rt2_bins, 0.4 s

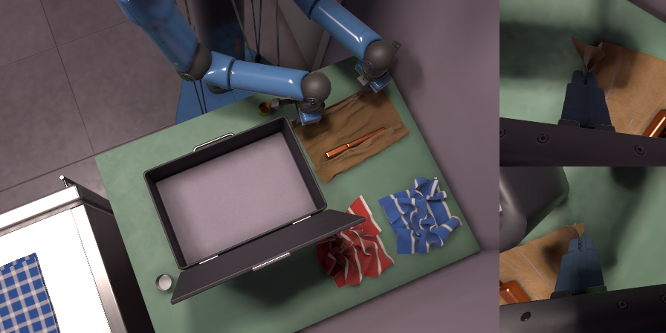R 319 97 37, 0 -6 -100, -99 12 -1, 2. L 297 322 37, -1 12 -99, 96 26 3, 2. Base. Camera 674 -210 1339, -21 8 -97, 37 93 0

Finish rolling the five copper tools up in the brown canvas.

0 133 130 143 124 127 138 255 136 129 143 128 128 115 255 128 128 128
